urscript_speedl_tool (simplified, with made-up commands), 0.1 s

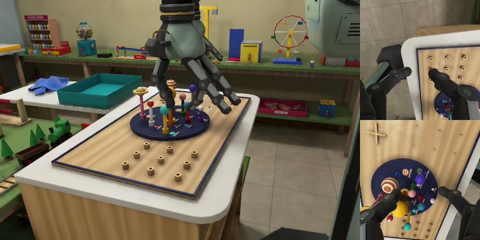R 43 218 1065, 1 100 0, 99 -1 -15, 61, tips 0 -40 145, 23 102 130, 0 38 146, -23 102 130. L -5 183 513, 0 100 0, -86 0 51, 27, tips 0 23 145, 23 -103 129, 0 -22 146, -23 -103 129. Base. Camera 435, -1 40 92, 100 3 0

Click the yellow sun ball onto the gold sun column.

right: speedl(in_tool([0.176, 0.113, -0.059, 0.00, 0.00, 0.00]), a=5)
right: rq_move(130)
right: set_thumb([0.000, 0.000, 0.000])
right: set_index([0.000, 0.000, 0.000])
right: set_middle([0.000, 0.000, 0.000])
right: set_ring([0.000, 0.000, 0.000])
left: speedl(in_tool([0.000, 0.000, 0.000, 0.00, 0.00, 0.00]), a=5)
left: rq_move(198)
left: set_thumb([0.000, 0.000, 0.000])
left: set_index([0.000, 0.000, 0.000])
left: set_middle([0.000, 0.000, 0.000])
left: set_ring([0.000, 0.000, 0.000])
set_base([0.000, 0.000, 0.00])
